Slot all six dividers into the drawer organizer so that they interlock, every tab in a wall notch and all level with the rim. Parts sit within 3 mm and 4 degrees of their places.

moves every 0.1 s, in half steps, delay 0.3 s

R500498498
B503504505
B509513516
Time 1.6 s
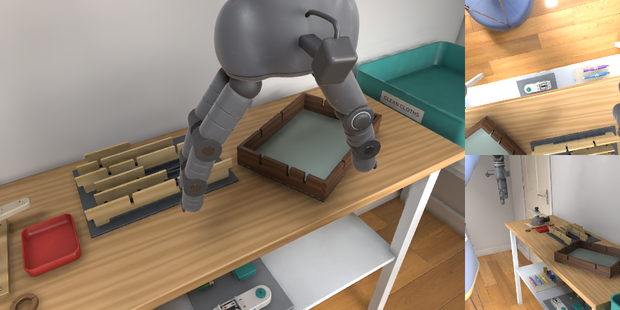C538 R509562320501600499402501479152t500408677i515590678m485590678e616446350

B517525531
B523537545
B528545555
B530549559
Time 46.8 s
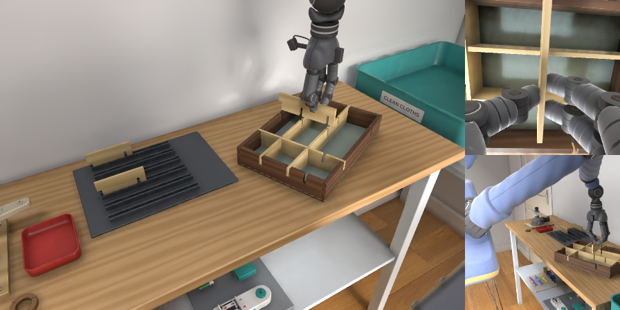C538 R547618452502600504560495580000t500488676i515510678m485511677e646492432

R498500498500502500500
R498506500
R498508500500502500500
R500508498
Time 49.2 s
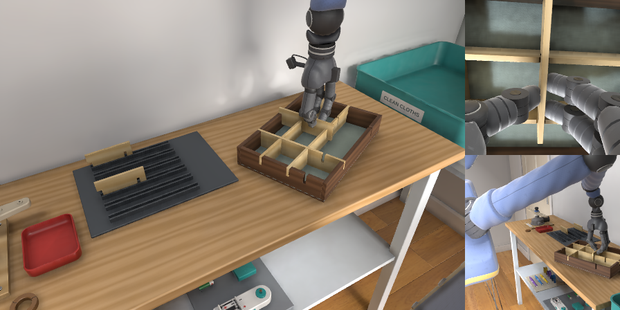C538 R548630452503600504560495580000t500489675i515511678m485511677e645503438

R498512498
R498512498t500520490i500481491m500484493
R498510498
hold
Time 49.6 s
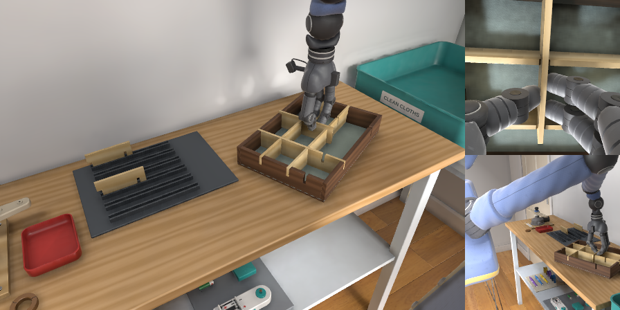C538 R548633452503600504560495580000t500489675i515511678m485511677e645504439

R498504498
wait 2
R498502498t500510496i500490496m500492497
R498500498t500501500i500499500m500499500
R498498498t500499500i500501500m500501500
R498498498t500497500i500503500m500503500
R498496498t500497499i500503499m500503499
R500490498i500503500m500503500
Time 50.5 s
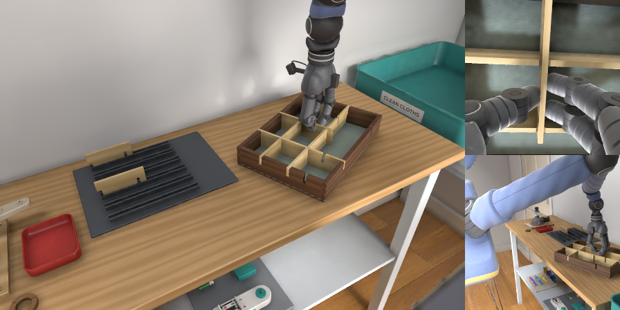C538 R548634452503600504560495580001t500488676i515511678m485512677e645505439

R501474496t500498500i500504500m500502500
R497458496502502500500t500498501m500502501
R481440489500504500500t500498501e494470487
R462434483500510500500t500498501e473464488
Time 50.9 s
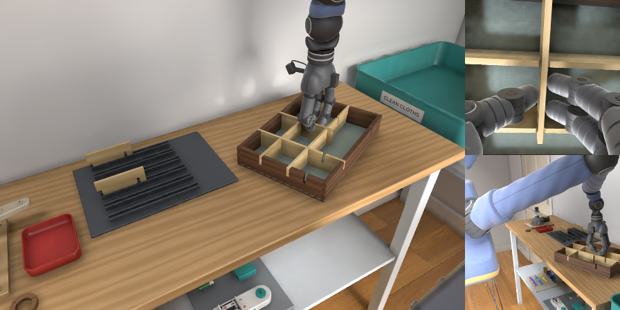C538 R548633452503600504560495580008t500484675i515514678m485515677e645505439

R427444470500528500500m500501500e438470498
R400464461500546500500e406482508
R383480454498556500500t500499500m500501500e387494513
R377490454498562500500e383502513
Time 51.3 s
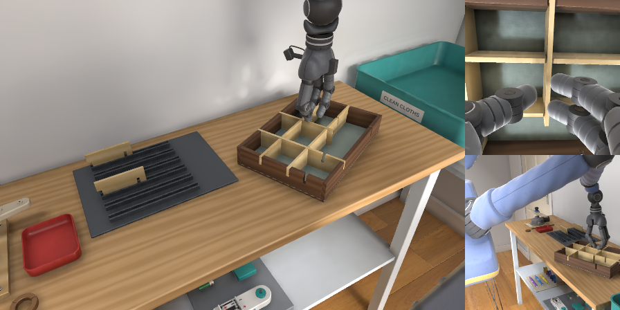C538 R544622451502600504563495577012t500482676i515517678m485516678e643498436

R379496452500562500500e384510511
R377496452500564502500e384514507
R377496452500564502500
R379498452500562502500e384504489
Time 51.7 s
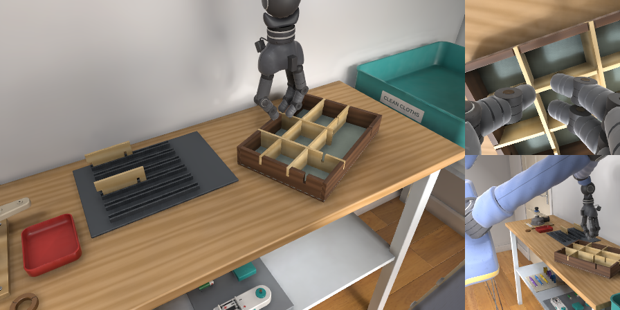C538 R521617442505600502588495547014t500481677i515517678m485517678e620495438

R377500452502564502500e382492476
R377496452502564502500e386504477
R379496452500562502500e393526484
R379500452500562502500e392518474
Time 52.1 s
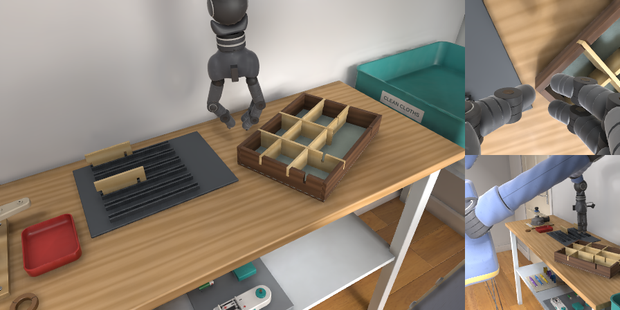C538 R495617432506600500600494502014t500481676i515517678m485517678e594496437

R381500454500562502500e392506462
R385500455502562502500e398518464
R395504458502556502500e411536474
R406510463500550502500e421538475
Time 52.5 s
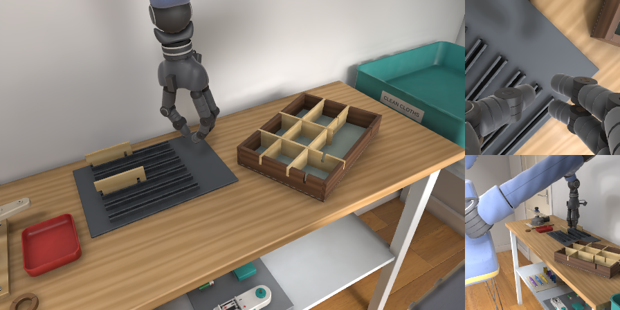C538 R468617422505600498590494456014t500481676i515517678m485517678e568498430

R423514470500540502500e433516469
R441516474502532502500e445508471
R462516481502522502500e466516485
R481520489500514502500e480524499
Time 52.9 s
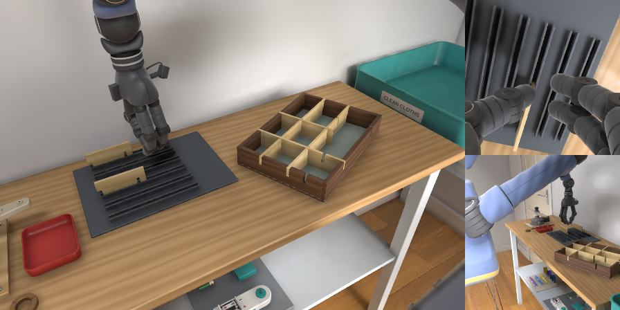C538 R445619413504600496564495423014t500481676i515517678m485517678e548502423

R492512497
hold
hold
hold
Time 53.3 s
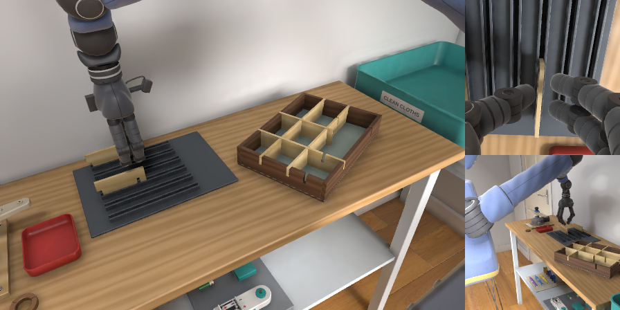C538 R436623409503600496549495413014t500481676i515517678m485517678e540504419

R501512496502500500500
R501528496
R501540496
R500540498
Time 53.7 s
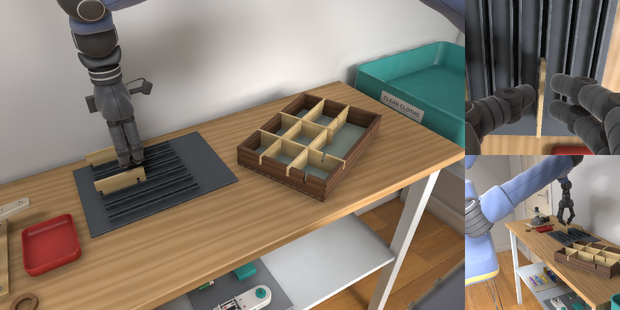C538 R436623409502600496548495413014t500481676i515517678m485517678e540505419

R500530498
R500518498
R501508496
hold
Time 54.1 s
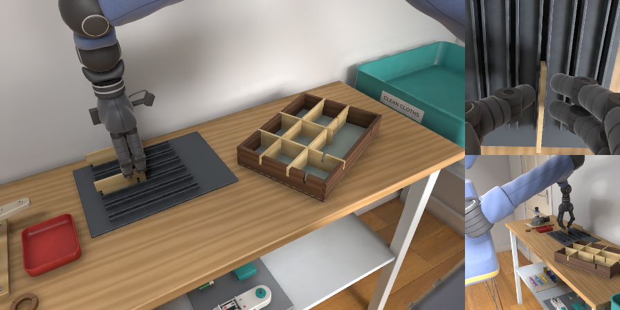C538 R436631409502600496548496413014t500481676i515517678m485517678e539509420

hold
R498498498t500504500i500496500m500496500
Rt500505500i500495500
Ri500495500m500496500
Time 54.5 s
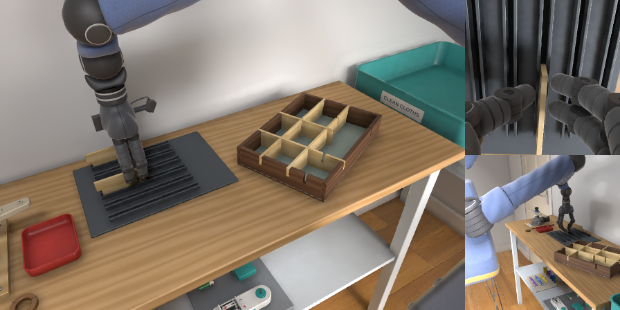C538 R436634409502600496548496413014t500481676i515517678m485517678e538511421

Rt500505500i500495500m500495500
Rt500505500i500495500
Rt500499500i500499500m500499500
Rt500508496i500493497m500494497
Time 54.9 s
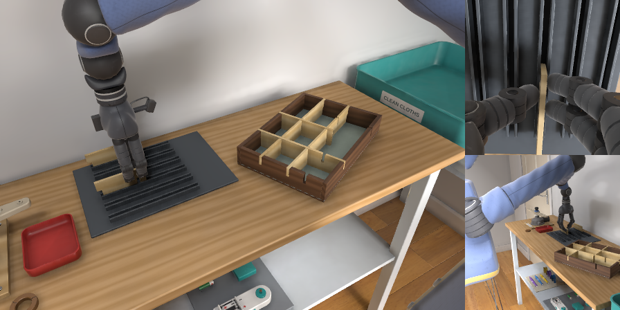C538 R436634409502600496548496413005t500486677i515513678m485514678e538511421

Rt500516492i500487494m500488495
R500494498t500523488i500483491m500484492
R500472498i500483492
R501446496i500483492m500484493
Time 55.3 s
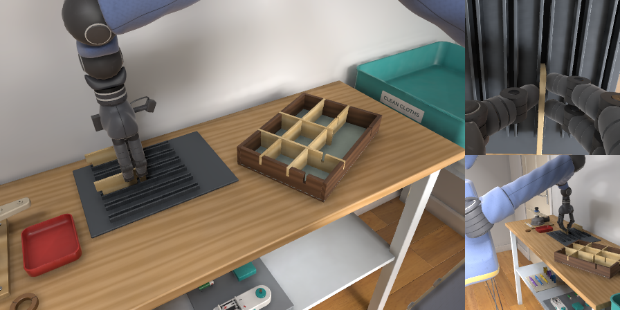C538 R436634409502600496548496413002t500487676i515511678m485512678e538511421

R508424497
R522414499500498500500e528448489
R558424502500494500500
R596446503500492500500
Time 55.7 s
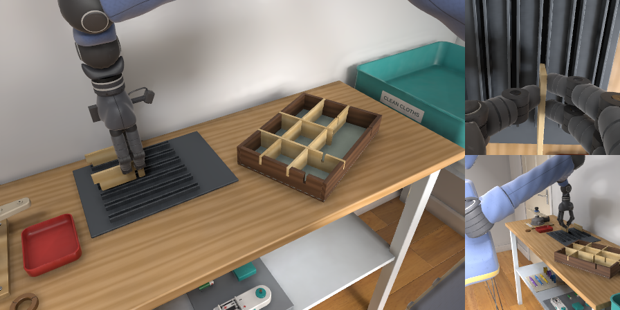C538 R436627409502600496548496413000t500488676i515511678m485511677e539508420

R618470505500488500500
R626486508498486498500e606478538
R624496508498486498500e604482534
R625500504500486498500
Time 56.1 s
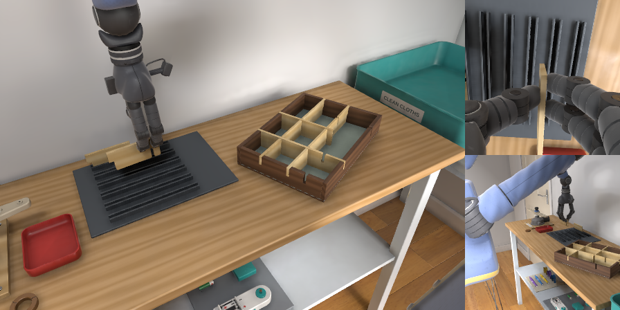C538 R451613410501600497552497415000t500488676i515511678m485511677e553497422

R626500504500486498500
R626498506498486498500
R624500506498486498500e611494519
R624500506500484498500e610492510
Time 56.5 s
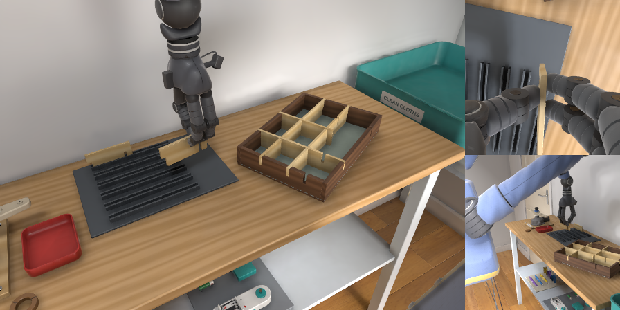C538 R478612412502600498561497421000t500488676i515511678m485511677e577492430

R623498504500484498500e612498507
R625500504499486496500e616504505
R622500506499488496500e615508503
R616502505500488498500e613510499
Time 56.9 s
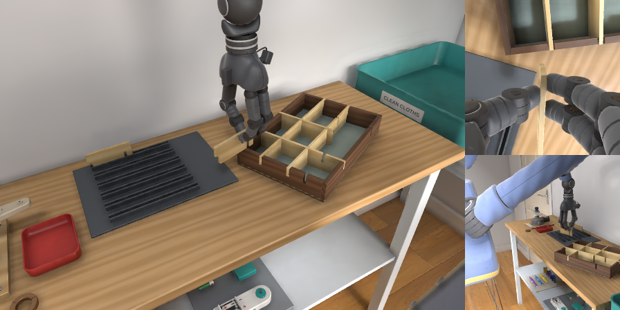C538 R505612414502600498570497428000t500488676i515511678m485511677e602490434

R604506506500488498500e603514495
R592510504500488498500e589518496
R572512501500490498500e571518497
R556514501500494498500e555518497
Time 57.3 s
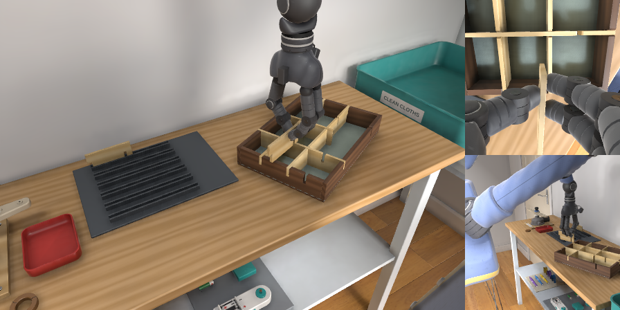C538 R531613416502600498576497435000t500488676i515511678m485511677e628491435

R536518501500496498500
R520516499
R508510497500498498500
hold
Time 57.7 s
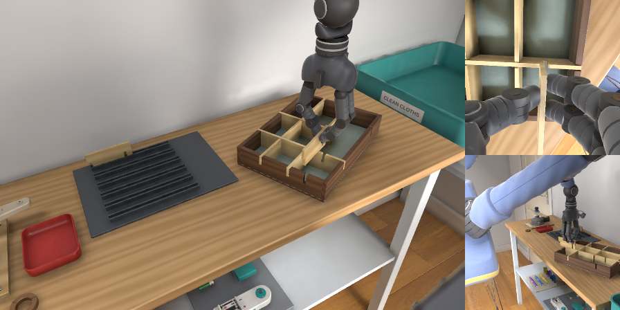C538 R545616417503600498580497440000t500488676i515511678m485511677e644494434

hold
hold
R498502502498504498500
R496508503497506496500
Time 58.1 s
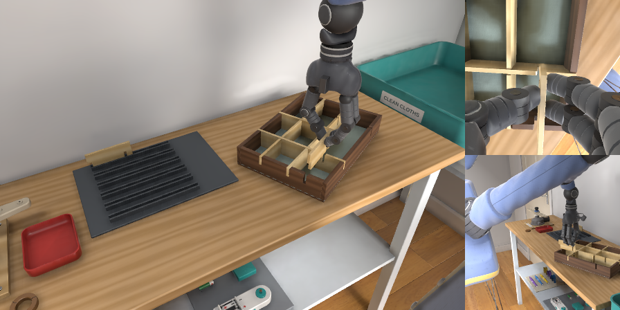C538 R547618417503600498581496441000t500488676i515511678m485511677e646496434

R496510503
R498510500
R500512498
R501514496
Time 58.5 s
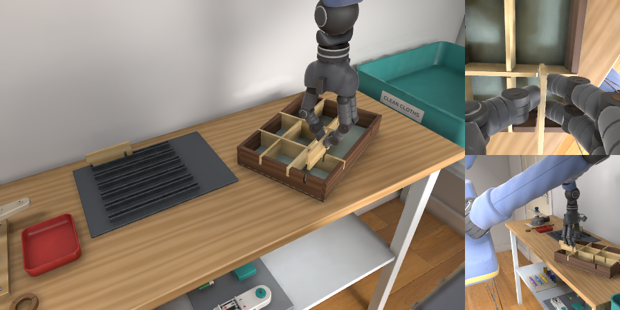C538 R547620418505600496579494439000t500488676i515511678m485511677e644496435

R501516496
R498518498
R498518498
R498516498
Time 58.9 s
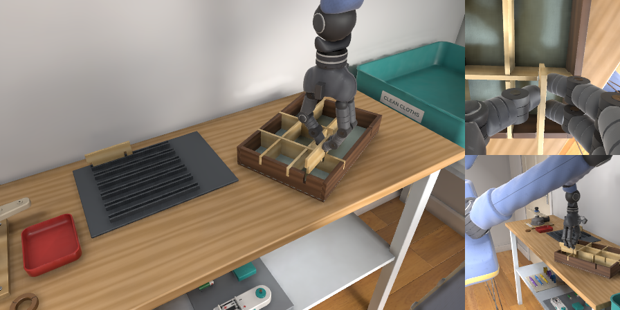C538 R547623418505600496579493439000t500488676i515511678m485511677e643498436

R500518498
R500518498e501512506
R500512498e502506502
hold
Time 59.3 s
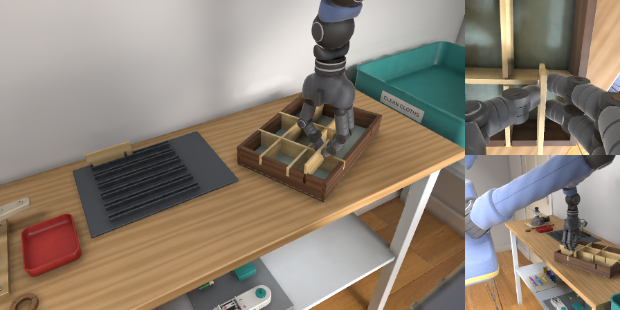C538 R547627418505600496579493439000t500489676i515511678m485511677e642501437

hold
hold
R498500498t500510496i500491497m500491497
R498496498t500499500i500499500m500499500
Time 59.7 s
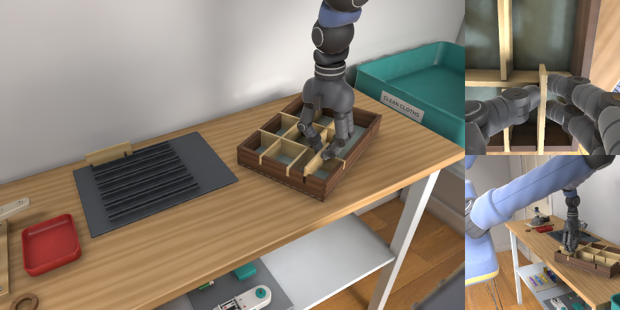C538 R547629418505600496579494439000t500489675i515511678m485511677e642501438

R498494498t500498500i500501500m500501500
R498492498t500498500i500503500m500503500
R498482498502500502500t500497499i500504499m500504499
R498474498505500507500
R496470497507498509500t500499500m500502500
R494472499507498509500t500499500i500502500
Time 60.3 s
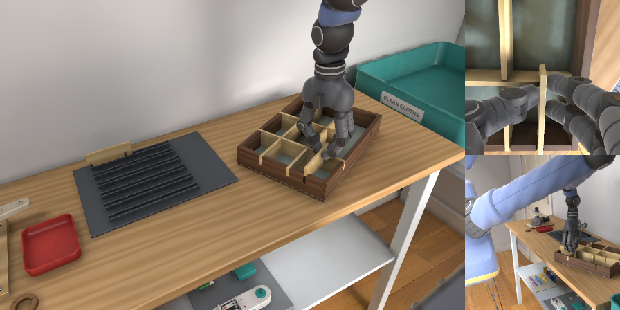C538 R547628418505600496579494439005t500486676i515513678m485513678e642501438

R489478505505498509500t500498501
R487486506505498507500m500501500
R490498503t500498501
R494506499
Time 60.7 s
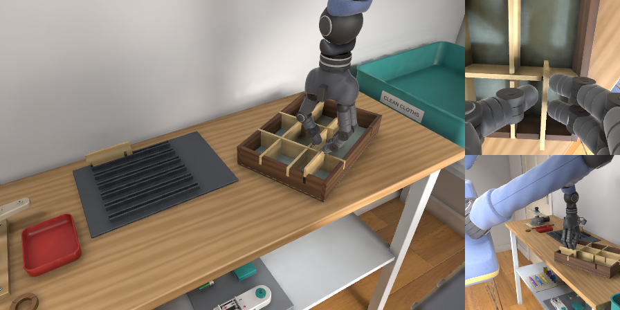C538 R546623418500600500580501440010t500484675i515516677m485516678e647499436

R498512498
R500514498
R500516498e501510506
R498518498i500501501e501510506
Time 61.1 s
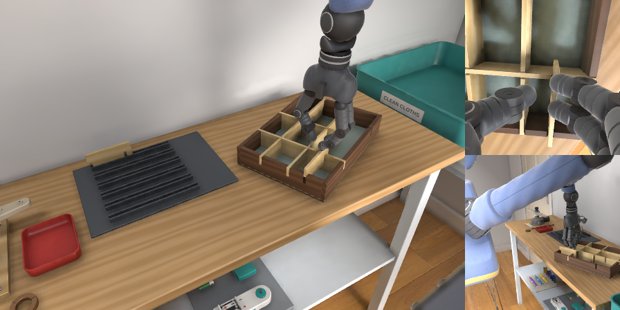C538 R544622420497600502580504440013t500482676i515517678m485517678e647500436

R498518498i500502501m500501501e501514508
R500518498e503516508
R500516498i500502501
R501512496
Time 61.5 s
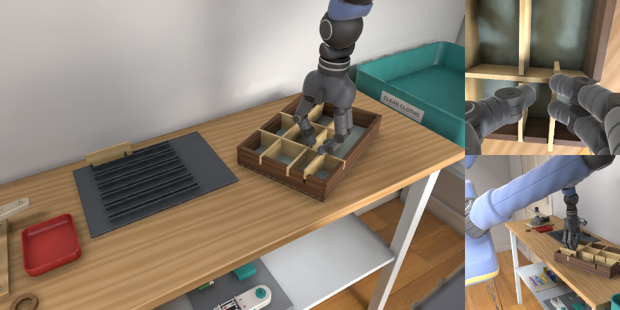C538 R544626420496600502580504440013t500482676i515516677m485517677e646501437

hold
R498506498
R498506498i500503502
hold
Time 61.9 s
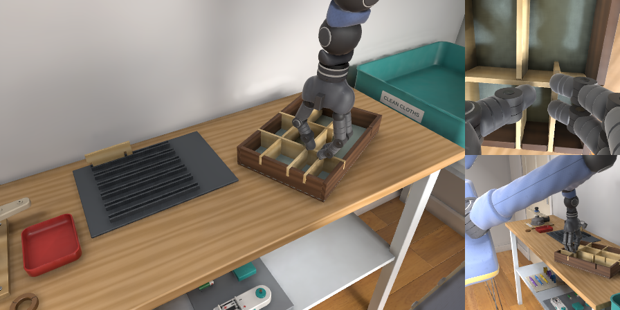C538 R544628420497600502580504440013t500482676i515516677m485517677e646503438

Rm500502502
R498500498i500504502
R498490498500500500500
R496476497
R488460498500504500500i500501500
R466454500500514500500i500498499m500499499e481474491
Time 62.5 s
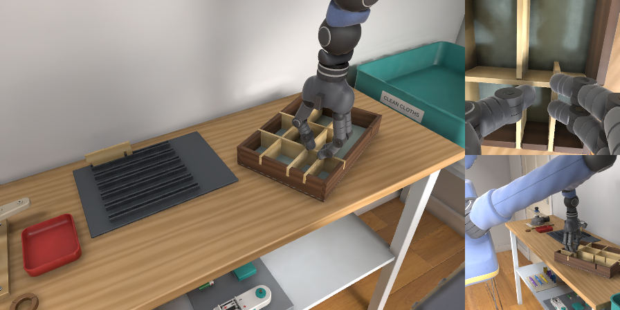C538 R544628420497600502580504440013t500482676i515517678m485517678e646503438

R443456503500526500500e452472496
R429468505498542500500e435482504
R425480506498554500500e430492509
R427490507498560500500e428500511
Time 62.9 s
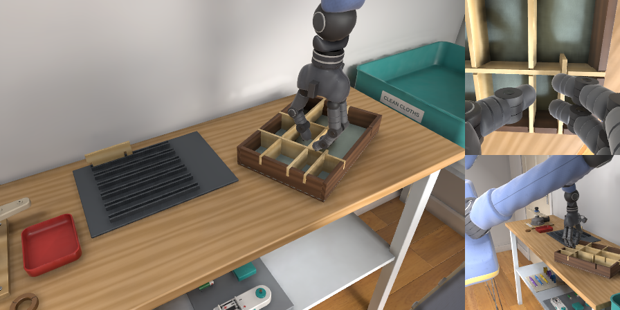C538 R539621420497600502576504435014t500482676i515519679m485518679e644499436

R429492507500560500500e430502509
R430496507500560500500e432508509
R431496505500560502500e436512510
R431498505498560502500e438514510
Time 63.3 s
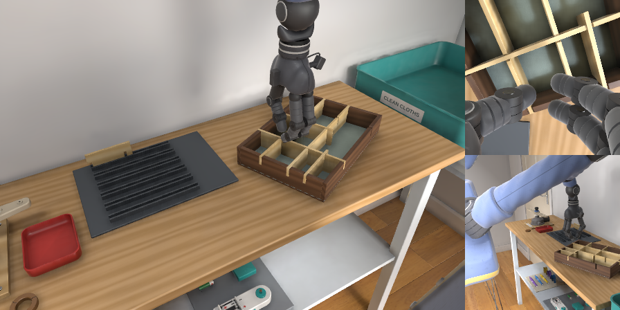C538 R524617422499600501544502410013t500482676i515518678m485517678e628495437

R429498505498562502500e434514508
R429498505500560500500
R429498505500562502500
R430498507500562502500
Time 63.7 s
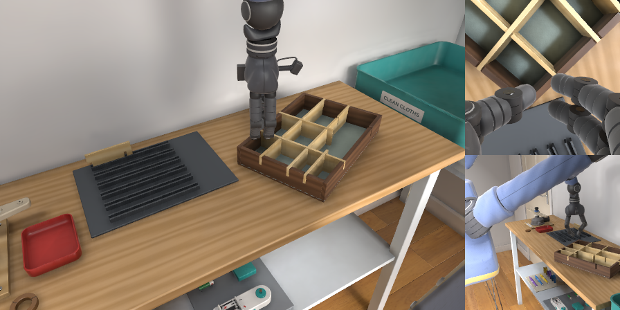C538 R509617424500600501500501400013t500482676i515518678m485517678e613496439

R430498507500560502500e439500492
R431498505500560502500e436484482
R429494505500560502500e441498488
R431496505500560502500e446520499
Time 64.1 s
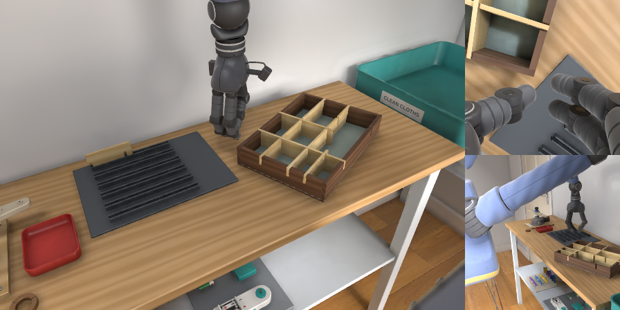C538 R493617426500600500455500411013t500482676i515518678m485517678e599500439

R432500507500560502500e445528501
R430498507499560504500e444528499
R429498505499560504500e441510488
R431496505500560502500e438496478
